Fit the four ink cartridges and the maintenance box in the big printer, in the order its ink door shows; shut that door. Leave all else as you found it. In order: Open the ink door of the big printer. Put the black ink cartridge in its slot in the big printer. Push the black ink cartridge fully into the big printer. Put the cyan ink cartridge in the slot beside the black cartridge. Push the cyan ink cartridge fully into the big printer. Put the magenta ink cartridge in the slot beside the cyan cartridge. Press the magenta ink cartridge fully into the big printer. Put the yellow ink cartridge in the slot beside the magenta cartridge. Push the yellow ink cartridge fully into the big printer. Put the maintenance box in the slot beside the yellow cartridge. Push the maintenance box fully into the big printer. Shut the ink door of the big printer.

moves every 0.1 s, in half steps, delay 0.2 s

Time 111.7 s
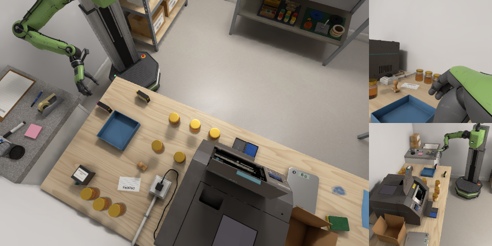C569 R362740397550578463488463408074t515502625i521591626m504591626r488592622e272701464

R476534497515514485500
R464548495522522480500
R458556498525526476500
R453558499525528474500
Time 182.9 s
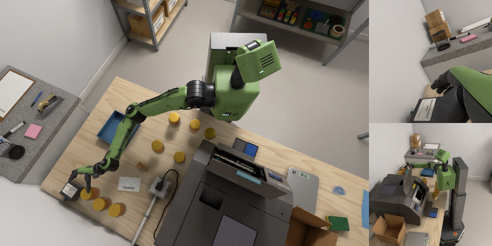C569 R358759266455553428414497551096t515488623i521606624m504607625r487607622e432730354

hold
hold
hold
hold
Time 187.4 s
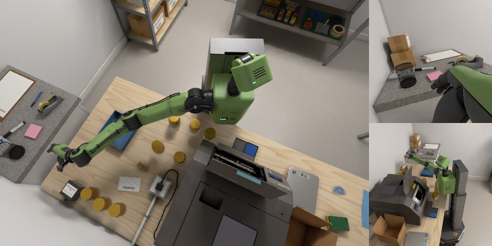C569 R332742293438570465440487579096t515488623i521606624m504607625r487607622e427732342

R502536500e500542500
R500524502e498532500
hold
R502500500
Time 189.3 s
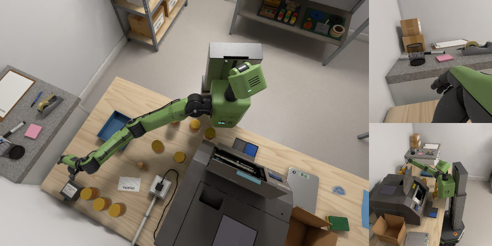C569 R341758278449575457428490569096t515488623i521606624m504607625r487607622e430746335

R493540472503486484500
R494534480502488488500
R497524485502490492500
R499512494
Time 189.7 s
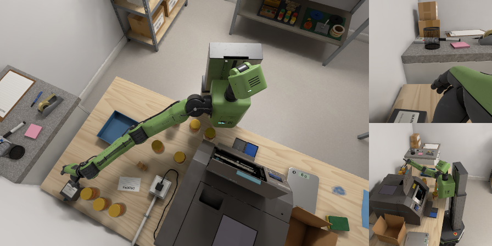C569 R342766270463581454419497559096t515488623i521606624m504607625r487607622e433745327

hold
R500500500500500500500
R500498500
hold
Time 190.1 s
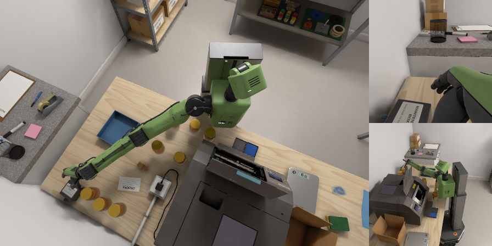C569 R342769268467582453417499556096t515488623i521606624m504607625r487607622e434744325

hold
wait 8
R493516493496498501500
R489532484493494505500
R490536480491494504500
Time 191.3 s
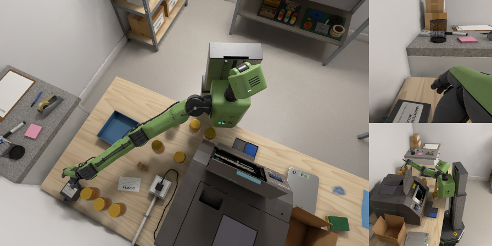C569 R342769268467582453417499556096t515488623i521606624m504607625r487607622e434744325

R491532484491494504500
R490524488491496506500
R492520488491496506500
R494518489489498506500
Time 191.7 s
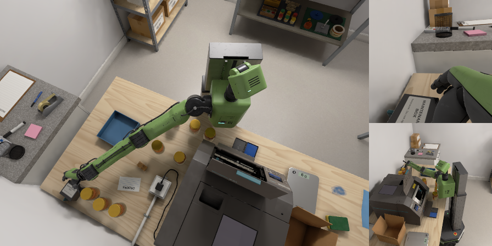C569 R339776264466577446415500552096t515488623i521606624m504607625r487607622e435745323

R496516489491498504500
R497510493495498503500
hold
hold
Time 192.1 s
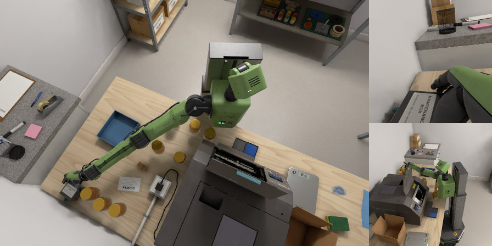C569 R338780262465572440414500551096t515488623i521606624m504607625r487607622e436746323

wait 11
Rt500513501i500487501m500491500r500491500
Rt500516501i500483501m500488500r500488500
Rt500514501i500486501m500488500r500489500
Rt500503500i500499500m500488500r500489500
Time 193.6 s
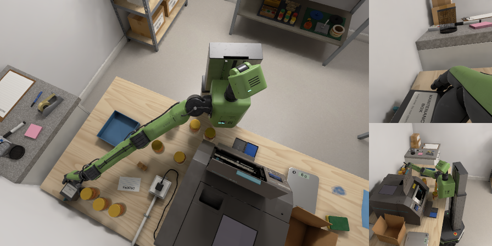C569 R338780262465572440414500550096t515491624i521603625m504605625r487605622e435747323

Rt500510501i500493501m500499500r500493500
Rt501528500i499484501m500496500r500498500
Rt502546495i499476499m500493500r500496500
Rt503549493i499473499m500490500
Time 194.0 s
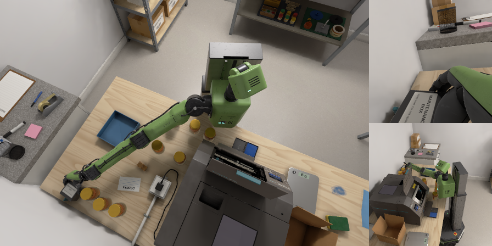C569 R338780262465572440414500550080t515498624i521593625m504594625r487593622e435747323

R500484500i499472498m500489499r501494500
R500458498500502500500m500488499
R500432498i500471498
R502418500r501493500
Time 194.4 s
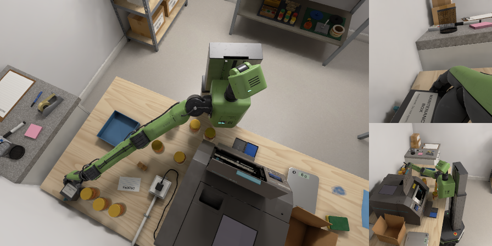C569 R338779261465572440414500551078t515501625i521593625m504594625r487594622e435746323

R502420502
R502434502
R502456502
R502478500
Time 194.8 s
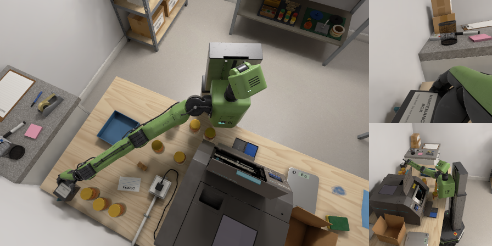C569 R338764261464572441414500551078t515501625i521593625m504594625r487594621e434742323

hold
hold
hold
hold
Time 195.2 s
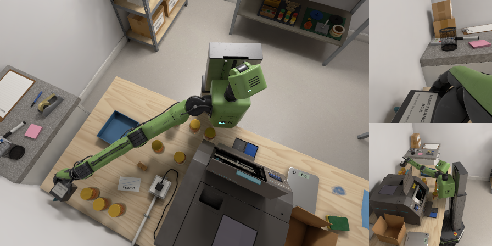C569 R338758262464572441414500551078t515501625i521593625m504594625r487594621e434740323

hold
R502492500
R502482500e500484500
R500468502e500470500
R500460502e500460500
R502452500e500456500
